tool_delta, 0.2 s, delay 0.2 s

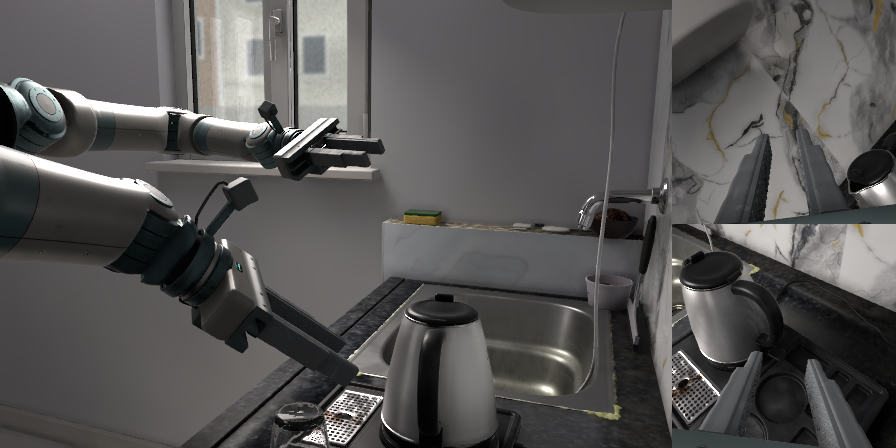R 1 260 629, 73 61 30, 23 18 -95, 44. L 52 63 977, 68 1 -73, -63 50 -59, 26. Camera 463, 0 18 98, 100 0 0

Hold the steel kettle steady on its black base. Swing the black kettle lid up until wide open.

R497500519503508497500 L483507529509499481500
